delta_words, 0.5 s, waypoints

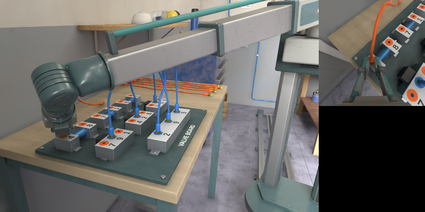R -263 284 592, -28 71 64, 92 0 40, 12. Base. Camera 355, 0 34 94, 100 0 0

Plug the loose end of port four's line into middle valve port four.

R right 12 up 45 near 10 tipnear 4 ccw 9 tipright 2 open 12 B500500500
